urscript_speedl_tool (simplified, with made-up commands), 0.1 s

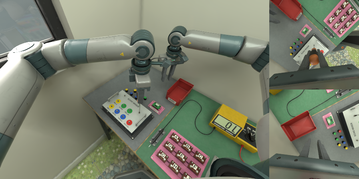R 190 502 523, 0 100 1, -98 0 -20, 30. L 23 441 334, 0 100 0, 12 0 -99, 29. Base. Head -12 49. Camera 626, 0 75 66, 100 0 0

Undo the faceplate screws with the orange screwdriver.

right: speedl(in_tool([0.000, 0.000, 0.000, 0.00, 0.00, 0.00]), a=5)
right: rq_move(196)
left: speedl(in_tool([0.000, 0.008, 0.000, 0.01, 0.01, -2.08]), a=5)
left: rq_move(255)
set_base([0.000, 0.000, 0.00])
set_head([0.00, 0.00])
